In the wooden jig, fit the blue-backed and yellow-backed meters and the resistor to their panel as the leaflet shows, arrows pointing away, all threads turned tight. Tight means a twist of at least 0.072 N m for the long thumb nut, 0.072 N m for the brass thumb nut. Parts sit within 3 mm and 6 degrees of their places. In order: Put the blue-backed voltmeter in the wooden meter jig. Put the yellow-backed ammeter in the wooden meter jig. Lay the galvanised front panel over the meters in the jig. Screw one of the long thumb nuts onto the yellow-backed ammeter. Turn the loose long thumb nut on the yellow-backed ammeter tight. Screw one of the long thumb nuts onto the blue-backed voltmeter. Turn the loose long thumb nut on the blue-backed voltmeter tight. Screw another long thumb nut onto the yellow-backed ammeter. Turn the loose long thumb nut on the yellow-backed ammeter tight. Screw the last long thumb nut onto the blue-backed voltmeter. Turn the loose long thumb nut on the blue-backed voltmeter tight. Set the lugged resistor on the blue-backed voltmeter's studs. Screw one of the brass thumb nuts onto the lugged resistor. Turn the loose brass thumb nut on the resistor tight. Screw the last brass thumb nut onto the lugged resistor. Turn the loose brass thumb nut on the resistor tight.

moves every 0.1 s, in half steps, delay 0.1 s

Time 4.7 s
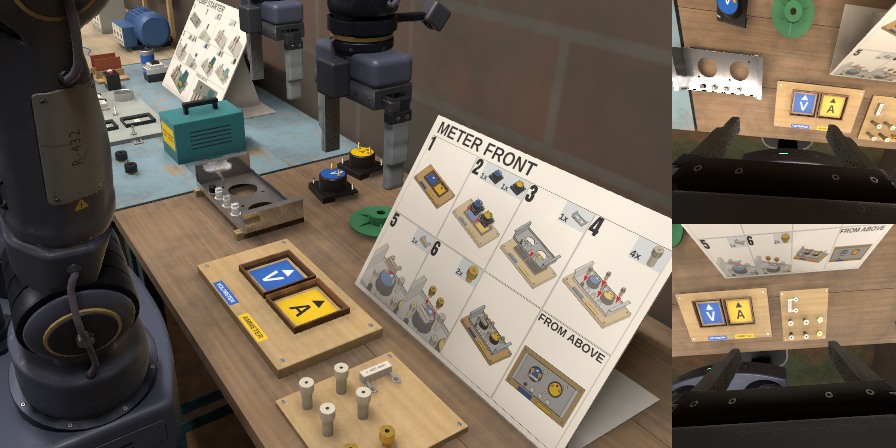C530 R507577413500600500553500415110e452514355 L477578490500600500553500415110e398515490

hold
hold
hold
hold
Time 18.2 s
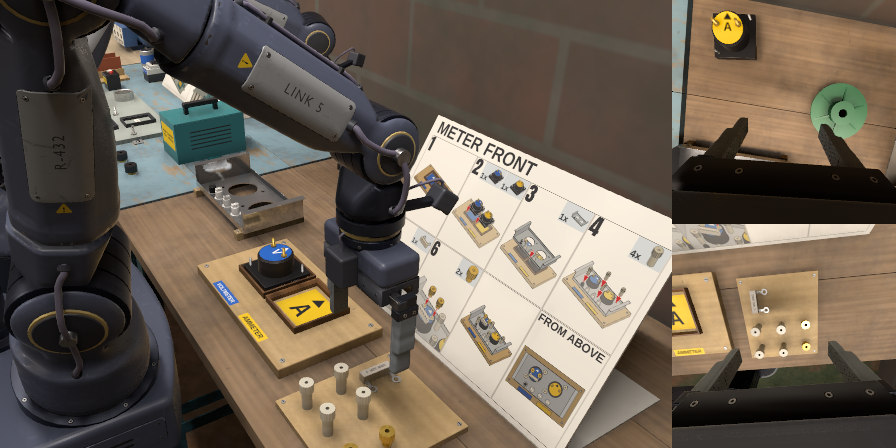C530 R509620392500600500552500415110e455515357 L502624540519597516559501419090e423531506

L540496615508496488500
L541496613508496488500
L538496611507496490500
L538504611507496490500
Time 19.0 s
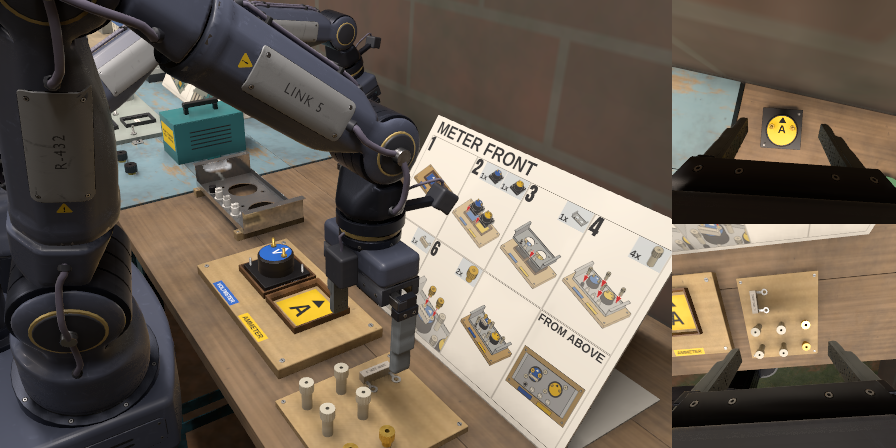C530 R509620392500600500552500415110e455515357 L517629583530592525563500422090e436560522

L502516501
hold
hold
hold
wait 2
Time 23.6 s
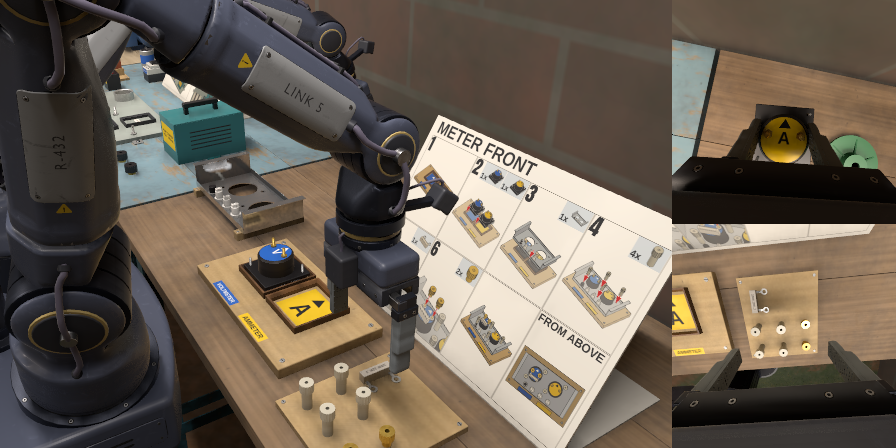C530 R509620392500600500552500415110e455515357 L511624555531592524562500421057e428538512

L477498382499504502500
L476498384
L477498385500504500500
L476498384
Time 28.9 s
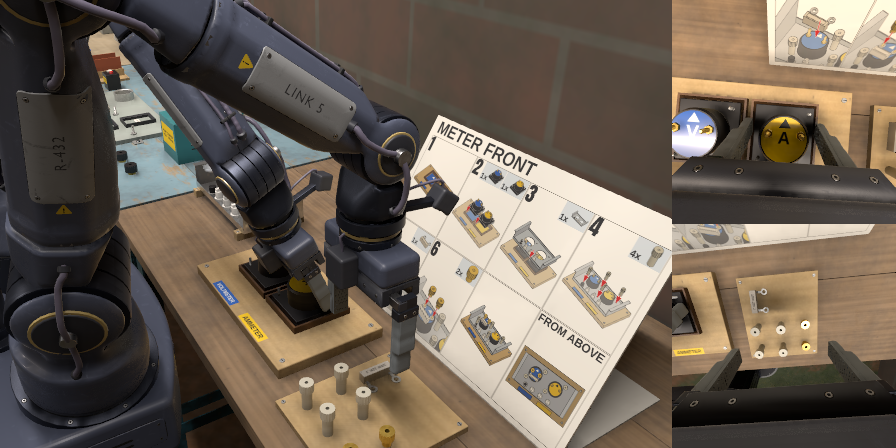C530 R509620392500600500552500415110e455515357 L491643447532593520552500415077e428525447

R495498507500500500460 L496462502
R490500522500500500460 L495430504
R484502545498500499460 L489416519500500500473
R474504572498500499460 L475430551498500503500
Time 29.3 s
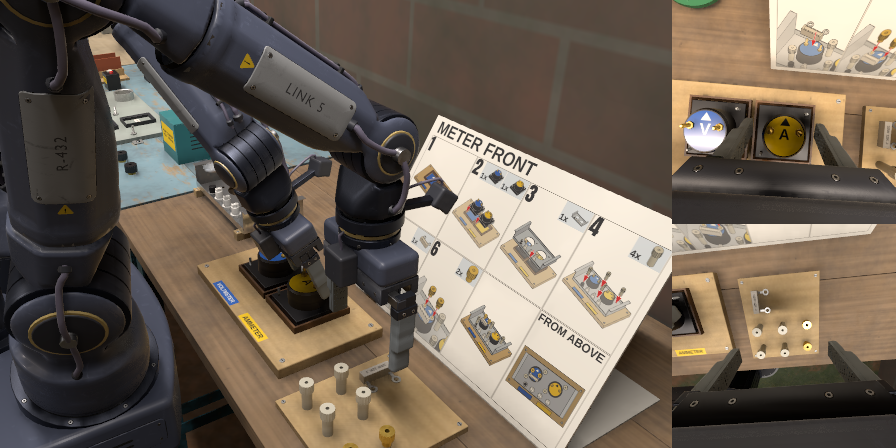C530 R508620393500600500552500415104e456515358 L491636447532593520552500415077e424521451

R467504594500500500460 L462460580495498507500
R463506606 L456484596494498508500
R463506610 L452496601496500509500
R463506610 L450502601496500509500
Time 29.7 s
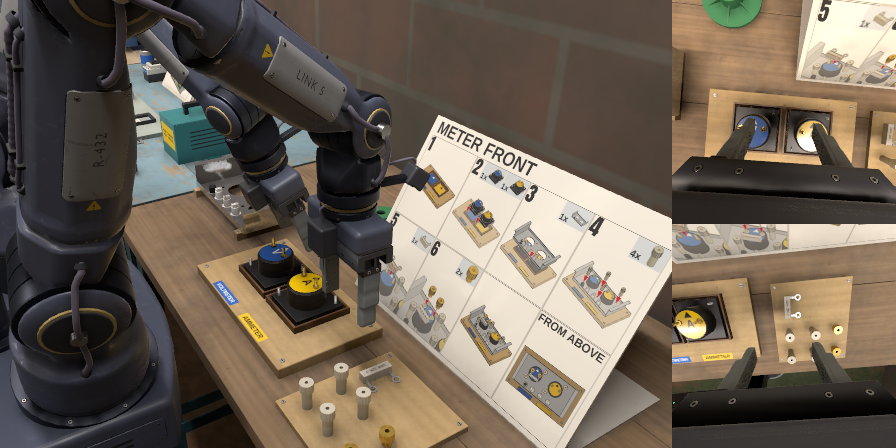C530 R502621411500600500552500415064e463516362 L485626461529594517553500415065e414515467

R462506608 L451502600495500507500
R462506608 L451502600495500507500
R463506610 L448502603496500509500
R464506609 L450502601496500509500
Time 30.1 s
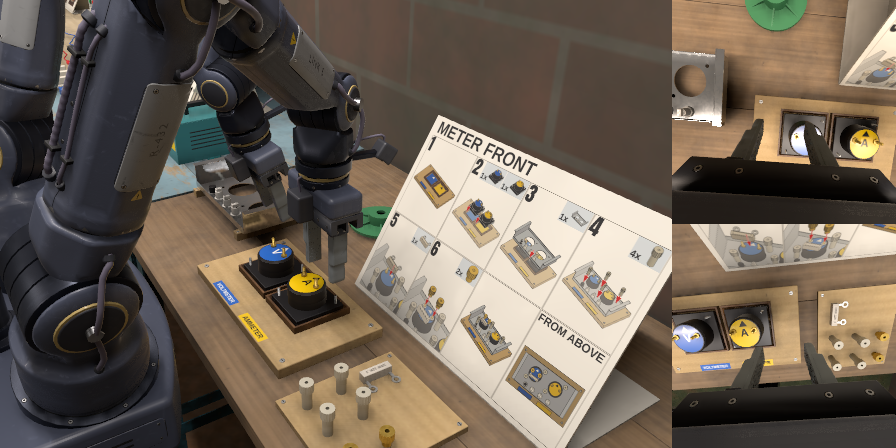C530 R495623433500600499552500415050e472518375 L475626482524596514552499415050e407514481

R463506610 L451502602496500509500
R463506610 L452502601494500508500
R463506610 L451500602494500508500
R463506606 L452500598496500509500
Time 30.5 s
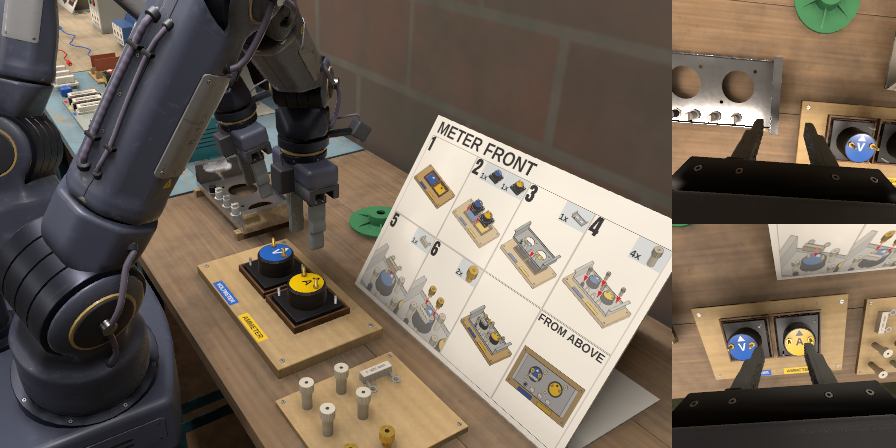C530 R488624456500600499552500415050e478522392 L465627504517598510552500415050e399515492

R463506606 L452500598497500508500
R464506609e501536590 L452502598497500508500
R464506609e496540590 L452502601496500509500
R464506609e488544591 L452502601496500509500
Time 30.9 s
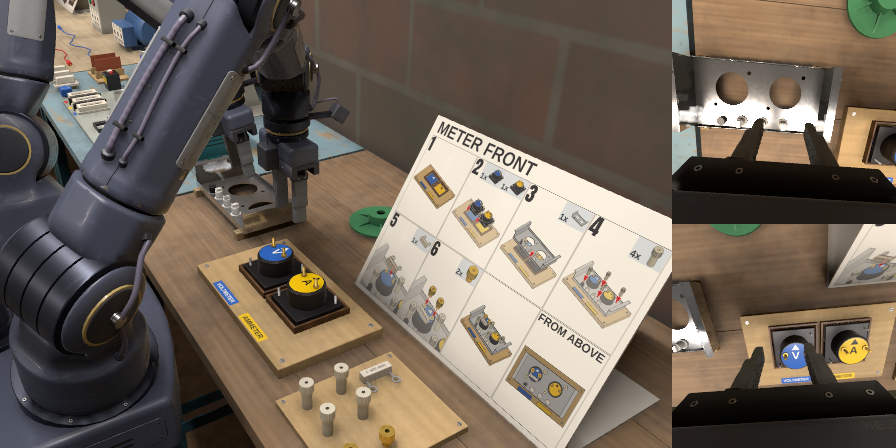C530 R480626479500600499552500415050e479528411 L455627524512599507552499415050e394516499

R463510606e480548588 L451502600496500509500
R464514604501500498500e476552588 L451500600496500509500
R470518589e477552576 L452502598496500509500
R480524557 L454508595497500508500
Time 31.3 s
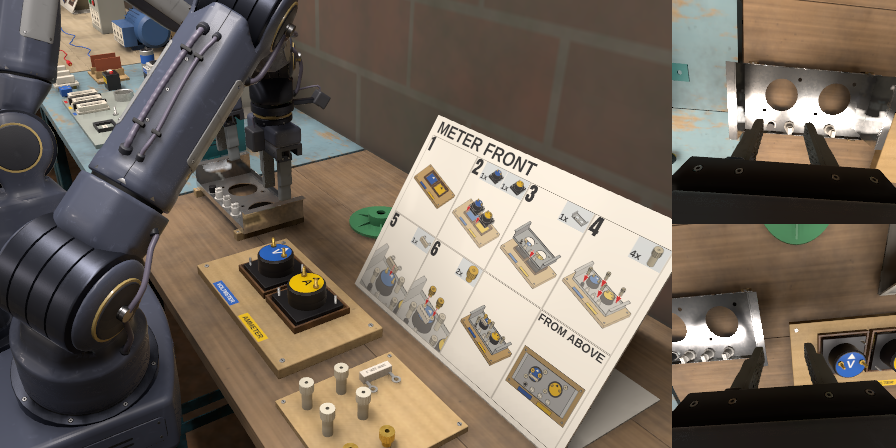C530 R473628501500600499552499415050e475538430 L445628545505600503552500415050e394520506

R490524525 L460516579495500507500
R498514506 L476520549
L487520525
L495512507502500501500
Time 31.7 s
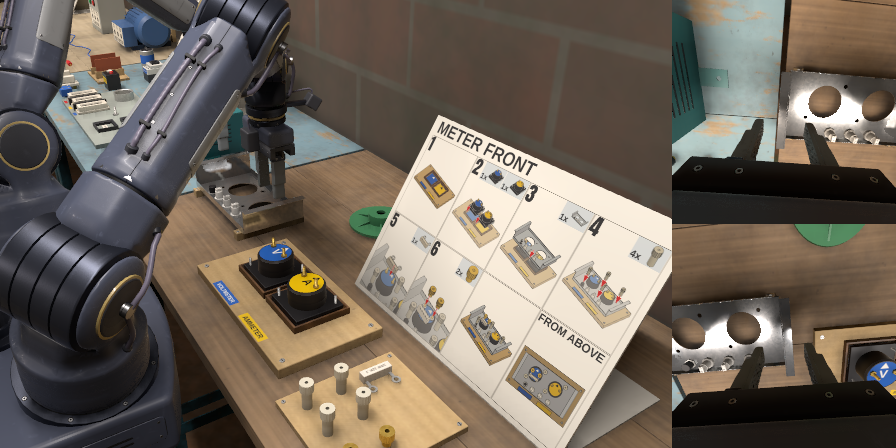C530 R470632510500600499552499415050e473544437 L438632562501600499552499414050e397526515

hold
hold
hold
R499498497
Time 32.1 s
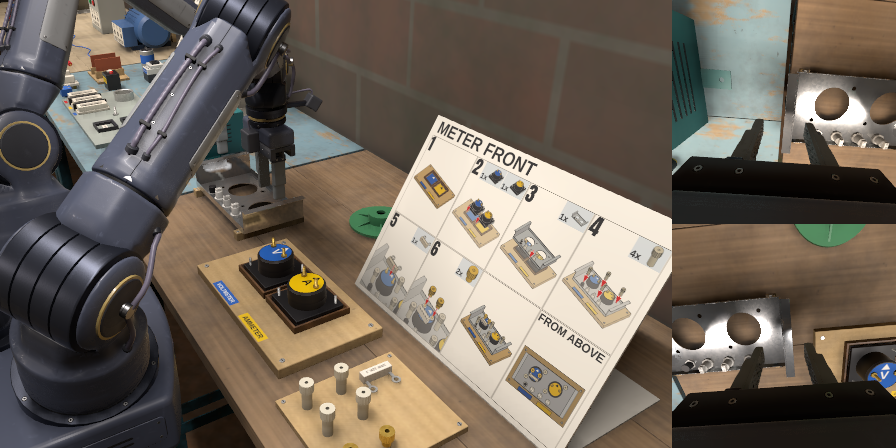C530 R470632510500600500552499415050e473544437 L437633563500600500552500415050e397526515

hold
R501498496 L501498496
L502498494
R501498496
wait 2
R498512492500500500486 L502510494500498500485
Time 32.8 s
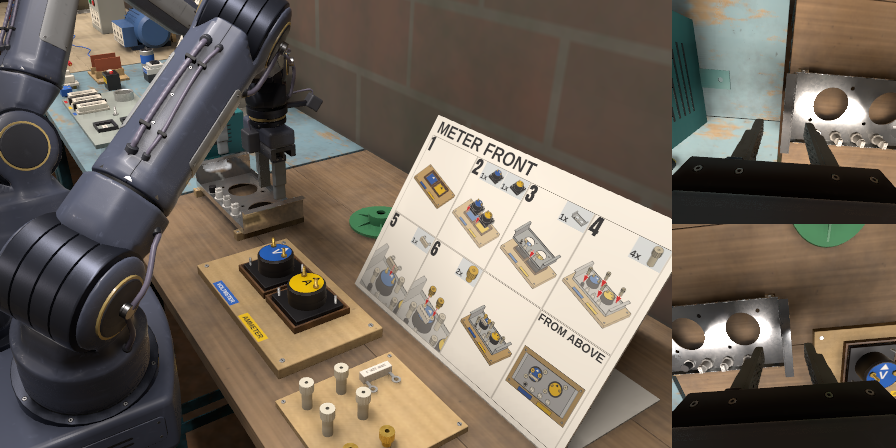C530 R471632509500600500552500415050e473543437 L438633562500600500552500414050e397526515

R498526489 L502524489
R500546490 L502542489
R499554494 L501550496502500501500
R499546497 L499542497
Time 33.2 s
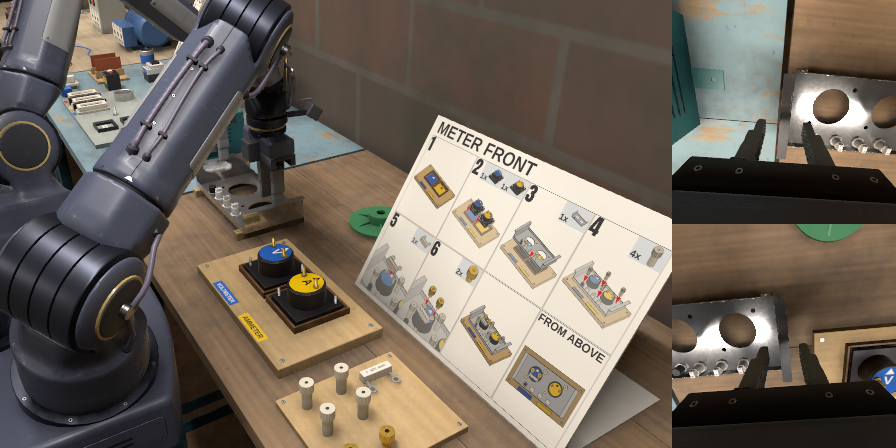C530 R471638508500600499552499415036e474545438 L438638561500600500553500415038e399527516

R499528497 L499526497
R499510497 L499510497
hold
hold
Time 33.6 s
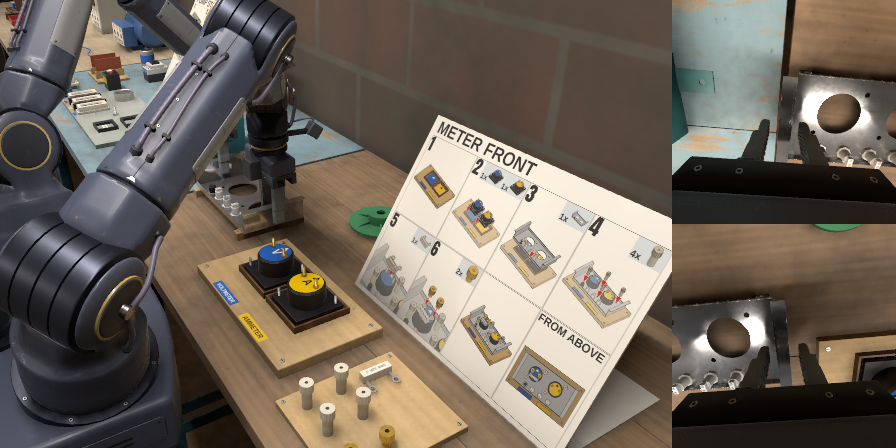C530 R471645508500600499552499415036e474548440 L438645561500600500553500415035e402530519

R499498497502500501464 L499498497500500500464
hold
hold
hold
hold
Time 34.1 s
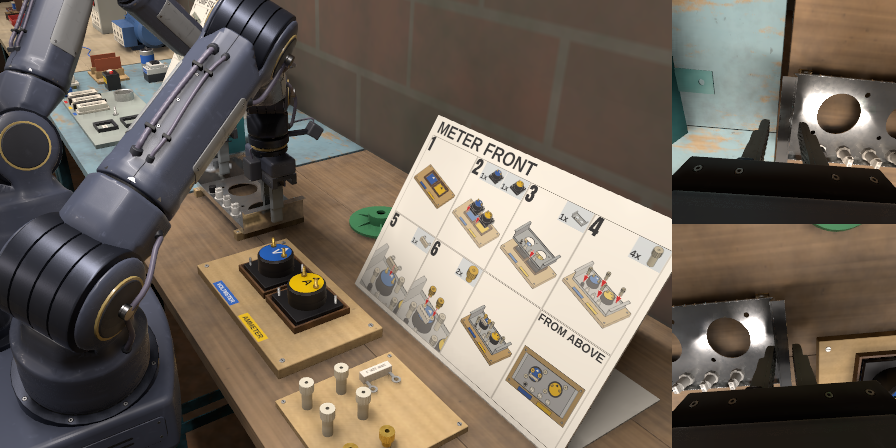C530 R471645508500600500552500415014e475547439 L438645561500600500553500415035e402530519

hold
hold
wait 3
R499484497 L498482499
R499466497 L498464499
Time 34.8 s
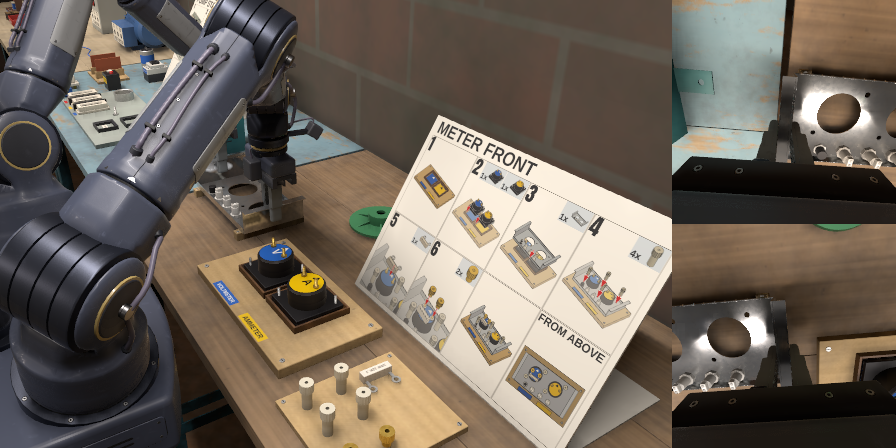C530 R471645508500600500552500415014e475547439 L438645561500600500552500415014e402530518

R499438497 L499436497
R499420494 L501418496
R502412487 L504412488
R507418473 L507418473
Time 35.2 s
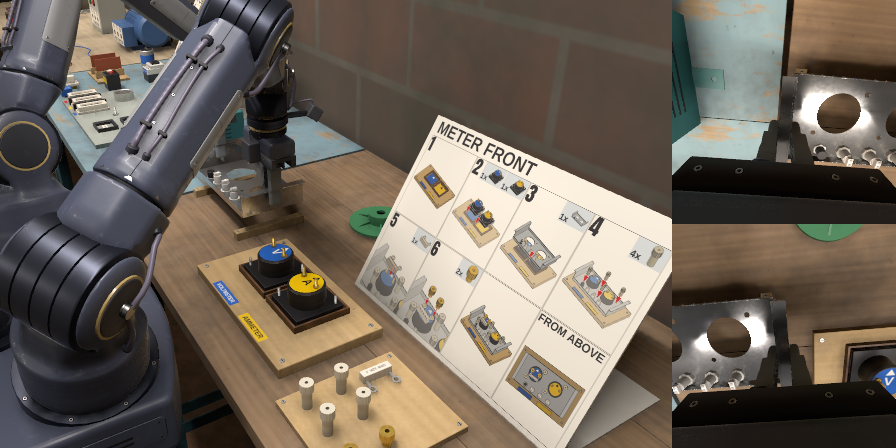C530 R471634508500600500552500415014e473543436 L438634561500600500552500415014e398525514

R516442445e513460446 L516442445
R524466419e523458431 L524468419
R529486406e522462425 L529488406
R528492400e518464425 L529492401
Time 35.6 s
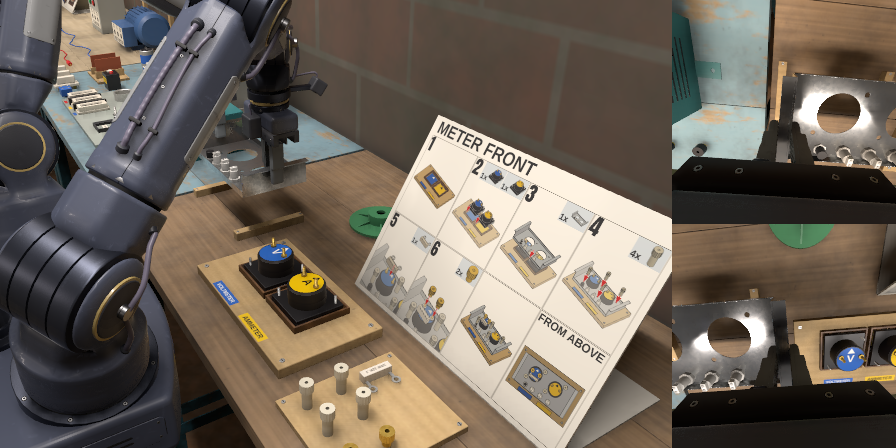C530 R474622496500600501552501415013e476531421 L442621549500600500552500415014e392519505

R528498400 L529496401
R528498400 L529496401
R528498403 L530498404
R528496400 L529498401
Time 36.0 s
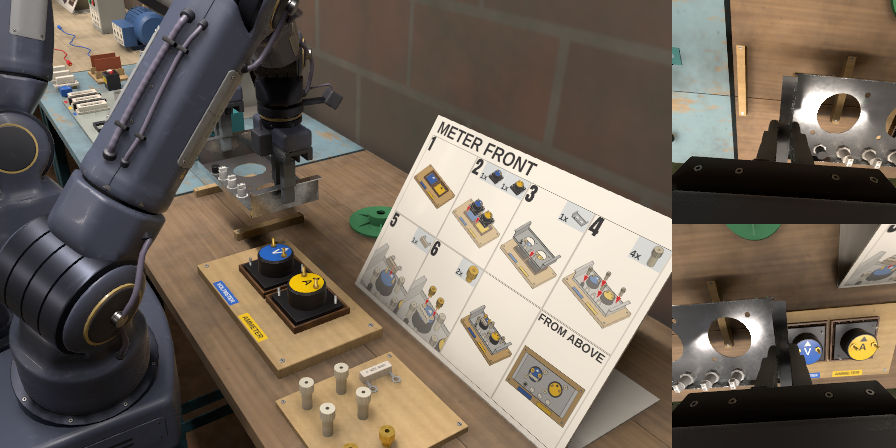C530 R480621478500600501552501415013e478526408 L447621532500600500552500415014e391517501

R527498404 L528498403
R527498402 L529498401
R527498404 L530498404
R528496403 L531498402
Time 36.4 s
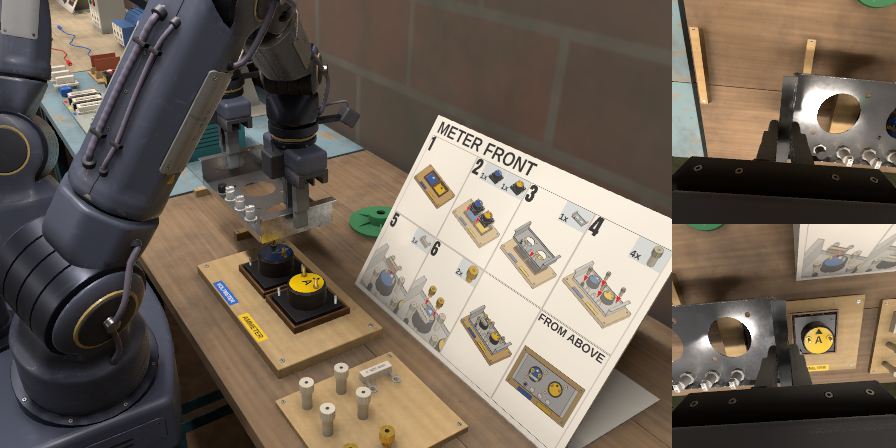C530 R486621459500600501552501415013e477521392 L453621512500600500552500415014e393515497

R527498404 L529498406
R527498404 L530498404
R524506412 L527506412
R522516423 L523516421
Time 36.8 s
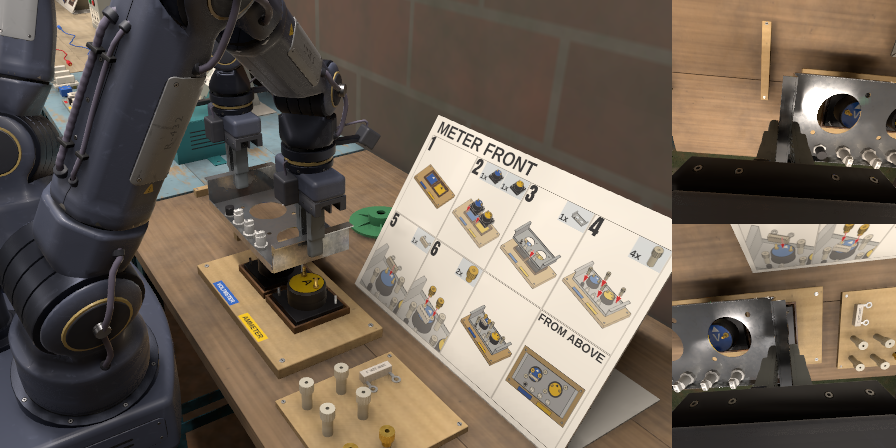C530 R492621439500600501552501414013e472518377 L460621492500600500552500415014e398515493

R512526450 L514526449
R505528475 L507528476
R501518496 L501518496
hold
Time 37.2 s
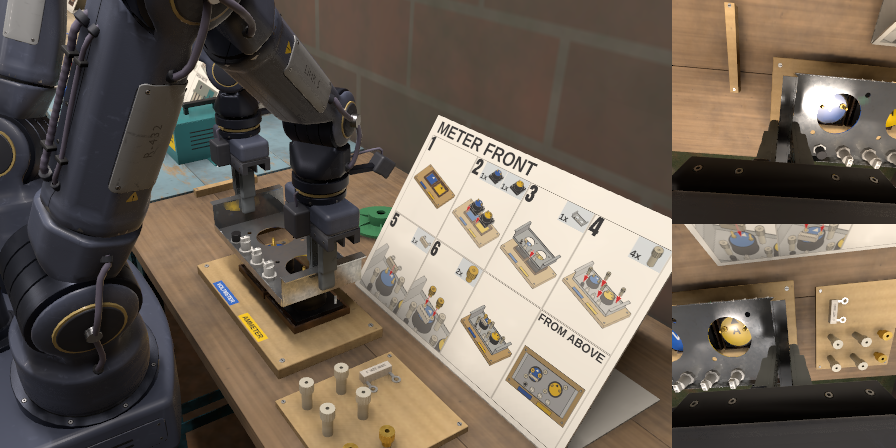C530 R495626427500600501552501414013e471517372 L463626481500600500552500415014e405515490

hold
R497498501
R497500501 L498500499
R497512501498498499500 L497512501
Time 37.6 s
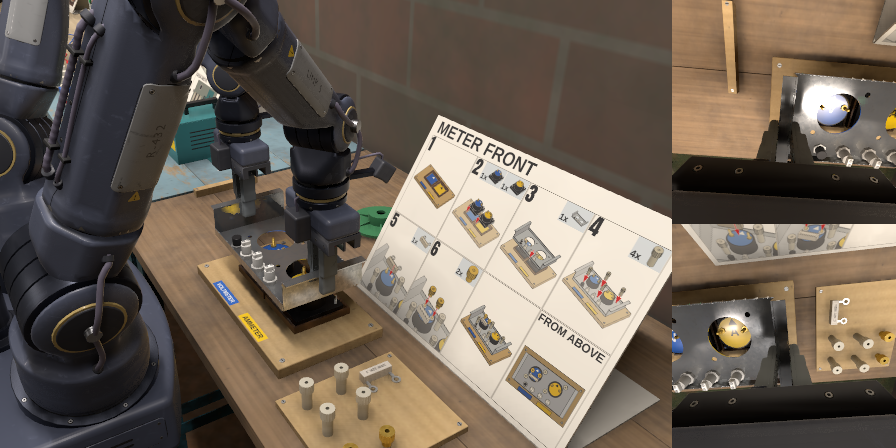C530 R495627427500600501552501414013e471518372 L463627481500600500552500415014e406516490

R496524502 L496524499
R496528502 L496528499502496501500
R497526501 L497524501
R497522501 L497522501
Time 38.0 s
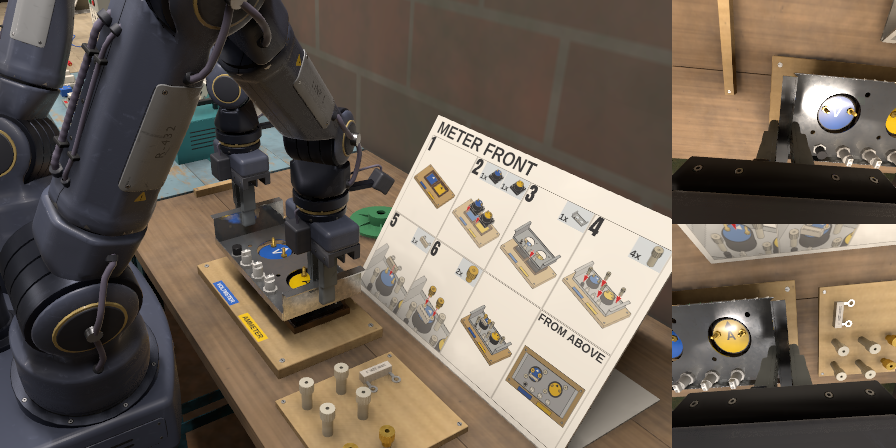C530 R495632428500600501552501415013e474519374 L462632481500600500553500415014e409517490

R498522499 L498522499
R498522499 L498522499
R497522501 L500520500
R496520499 L500520500
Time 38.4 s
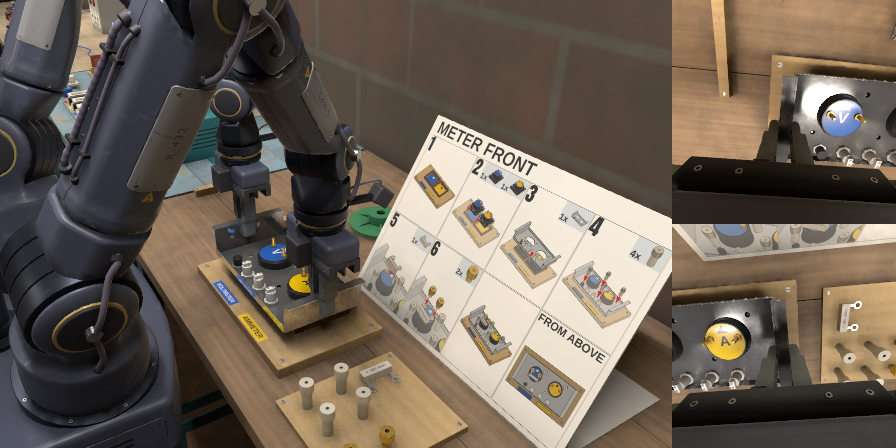C530 R495637428500600501552501415013e477520377 L462637481500600500553500415014e413518490

R496518499e519510511 L498518499
R498510499e514508507 L498510499
Re507504505
hold
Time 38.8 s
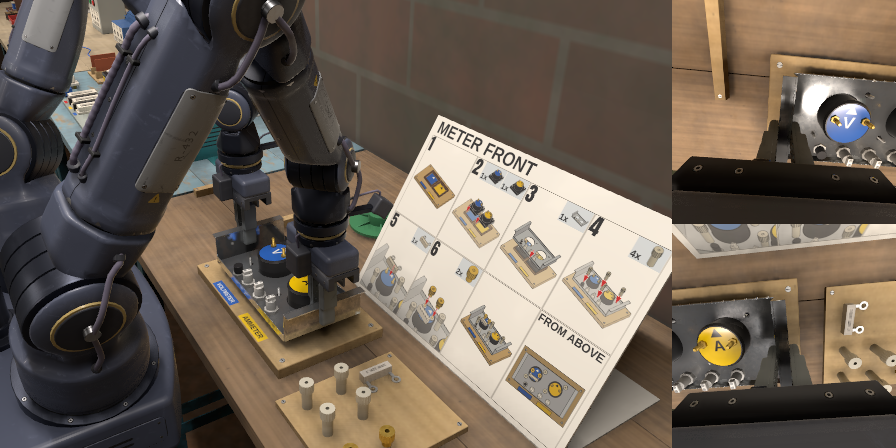C530 R495640428500600501552501415013e480522379 L462640481500600500553500415014e416519490

hold
R498498499500500500500 L498498499500500500500
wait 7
R498498499500500500522 L498498499500500500522
hold
hold
hold
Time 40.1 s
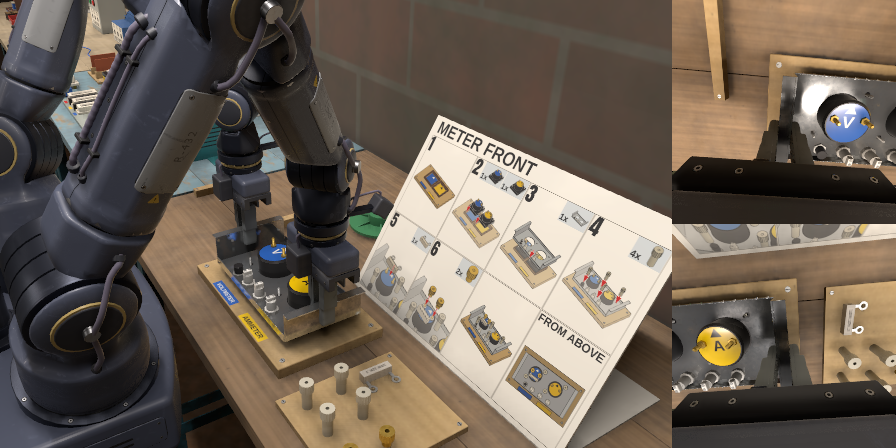C530 R495640427500600501552501415019e480522379 L462640481500600500552500415014e416519490

hold
hold
R497498501 L499496502
R497488501498498499500 L499484502501498498500
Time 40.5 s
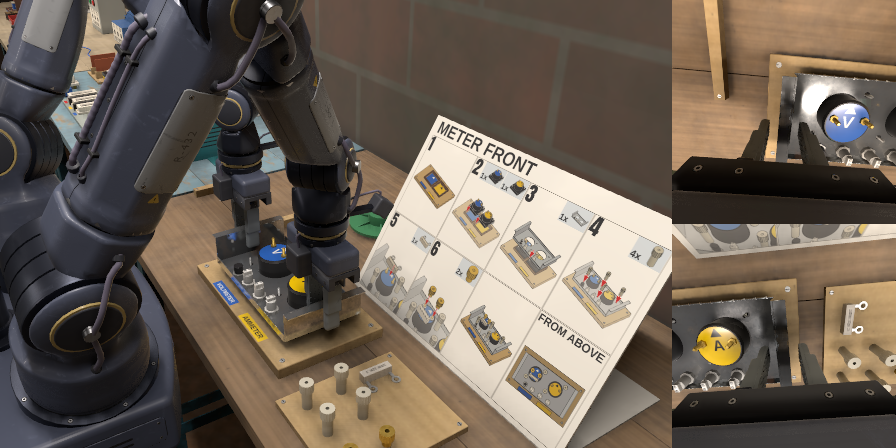C530 R495640427500600501552501415035e480522378 L463640481500600500552500415036e416519490

R498472499498496499500 L496468502
R500446493498488499500 L487442508
R504434481500474500495 L477424523500500500540
R508448460500444500500 L455434547500500500540
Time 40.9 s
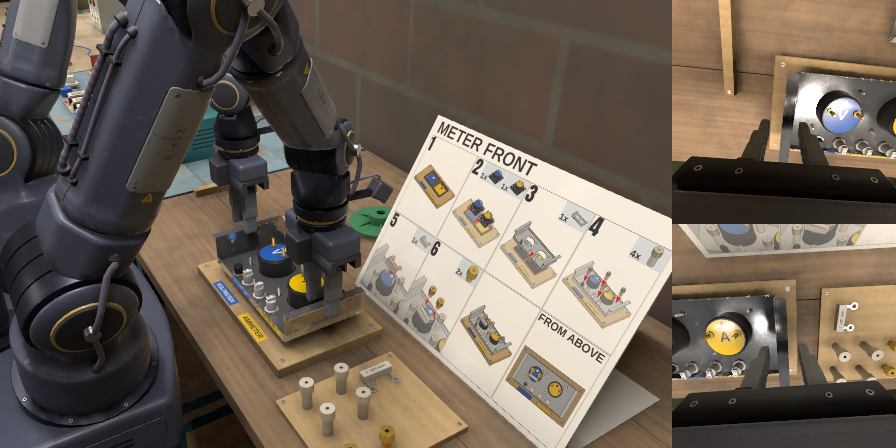C530 R495633427500600500557500418035e477520376 L461632482500600500553500415036e410517490

R513478439499418502500 L436460568502500501540
R517498429497404501500 L425474580502500501540
R517506429498402499500 L425474580500500500540
R514520434498408499500 L429476575500500500540
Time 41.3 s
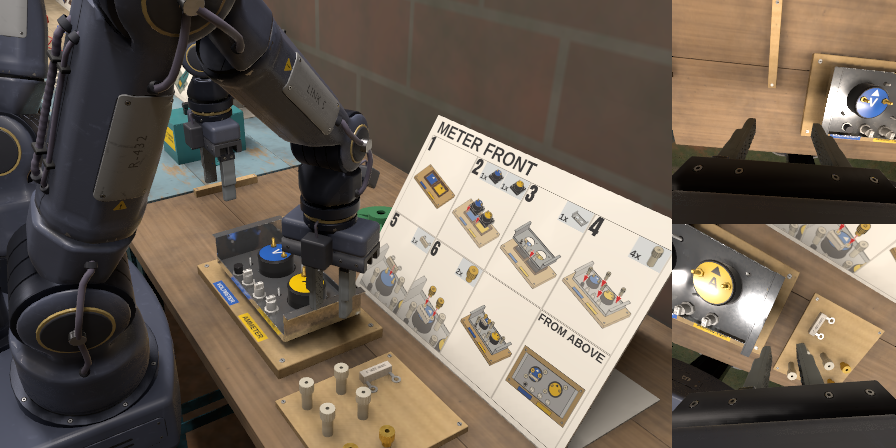C530 R499629413500600500596500470030e469518363 L447622498501600500553500415084e387513494

R513530443500422500500 L435478569
R508534464499450502500 L451484554
R503528482498476499500 L467488533
R501516496 L484494516
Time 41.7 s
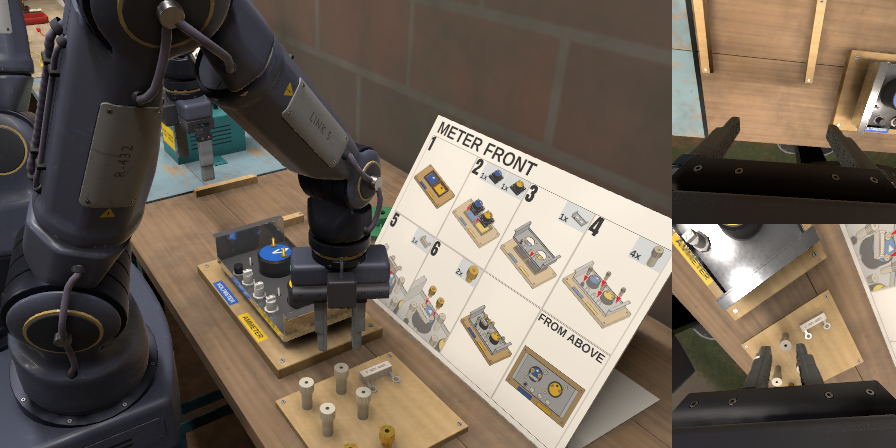C530 R501635405500600500600500508030e470519361 L437619509501600500553500415110e377513494

R498504499
hold
hold
hold
hold
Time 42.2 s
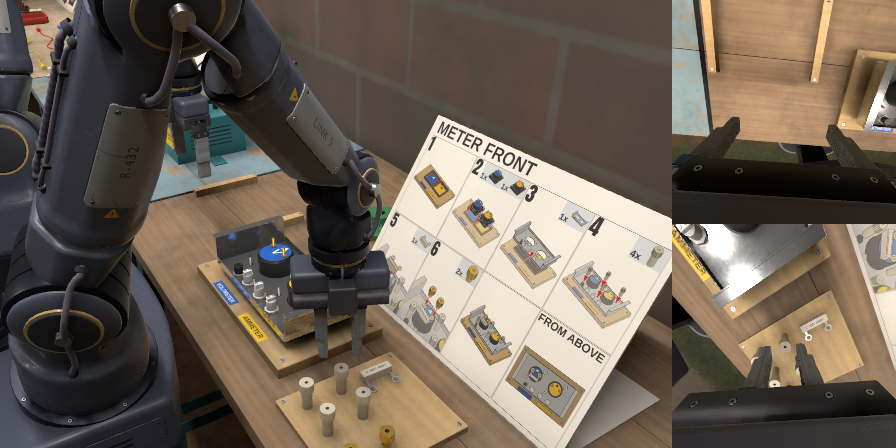C530 R501636405501600499600499509030e471519362 L436619510500600500553500415110e375513493

hold
R497500501 L497500501
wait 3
R501506496
R502516494
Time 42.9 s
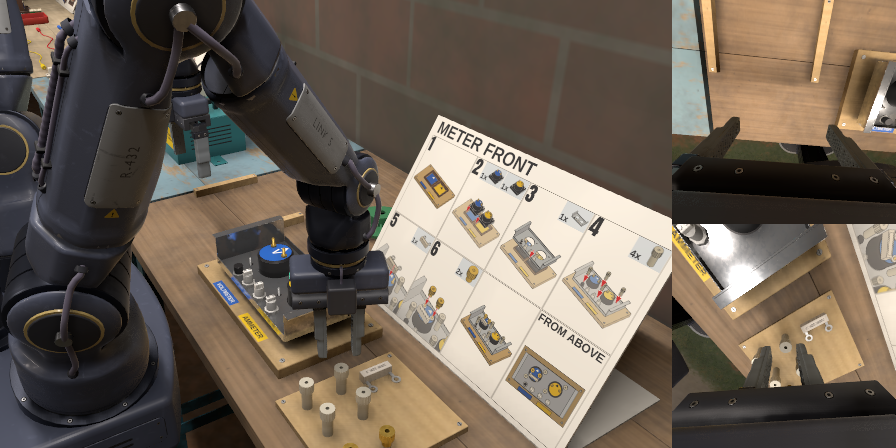C530 R501636405501600499600499509030e471519362 L436619510500600500553500415110e375513493

R502526494
R499532494
R498528496
R498516499
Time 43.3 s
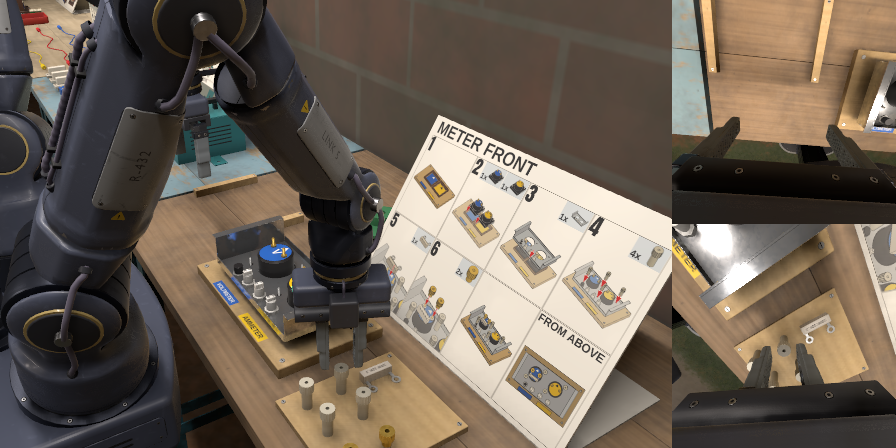C530 R501641404500600499600500509030e475521363 L436619510500600500553500415110e375513493

R498506499
hold
hold
R500498500500500500469
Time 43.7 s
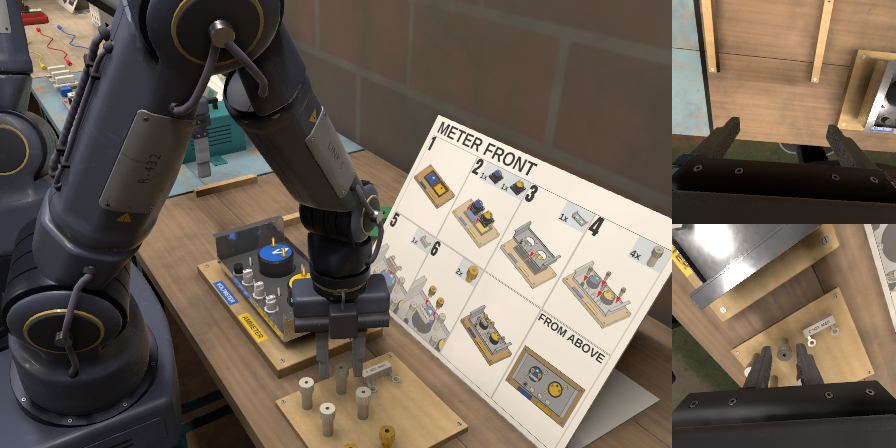C530 R501644404501600499600500509030e477522364 L436619510500600500553500415110e375513493

hold
hold
hold
R498500499
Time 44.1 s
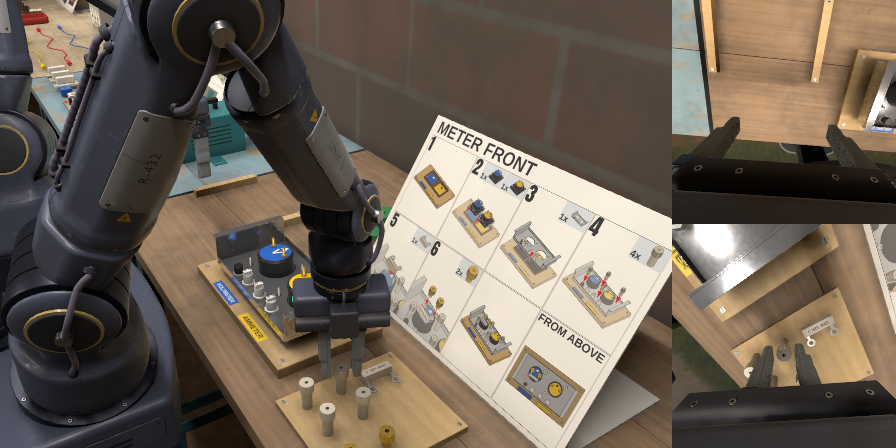C530 R501643404500600499600500509019e477522364 L436619510500600500553500415110e375513493

hold
hold
hold
R498484499500496500500
R497462501502492501500
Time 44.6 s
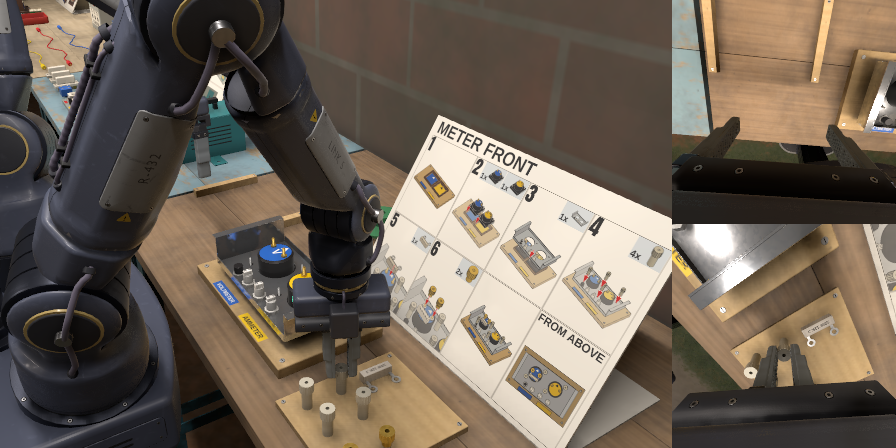C530 R501643404500600499600500510016e477522364 L436619510500600500553500415110e375513493

R497430501502482501500
R498408506500470500500
R498414528500442500500
R496440555499412502500
